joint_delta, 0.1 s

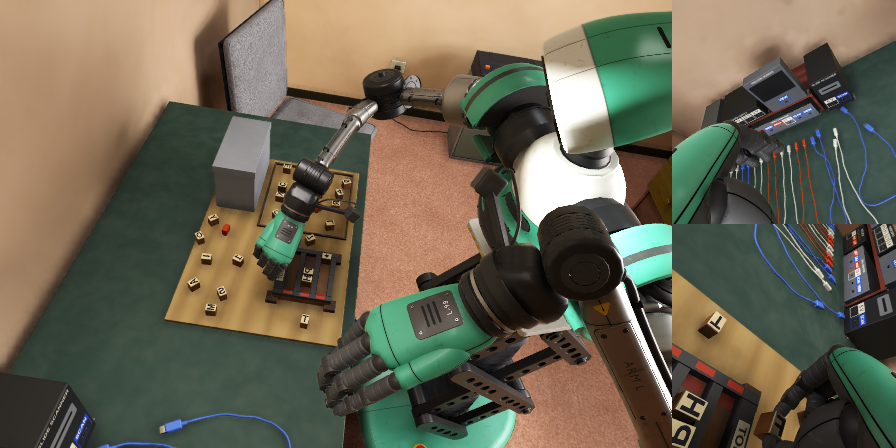R joints 61 51 -71 110 59 -51 -9, 499 -99 70, 22 -12 -97, 46 89 0, 8, tips 15 29 124, 16 60 126, 7 44 68, -10 40 59, -21 40 54. L joints 104 68 -53 109 84 -104 37, 438 301 449, 0 0 -100, -100 0 0, 96, tips 15 12 123, 21 -106 124, 4 -106 125, -13 -107 122, -28 -104 102. Torso joints 282. Base. Camera 583 498 902, -21 -64 -74, -98 18 12

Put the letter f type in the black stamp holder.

R454501519585272363854492t501511497i502489496m500500498r500501498l500500499 B500500500
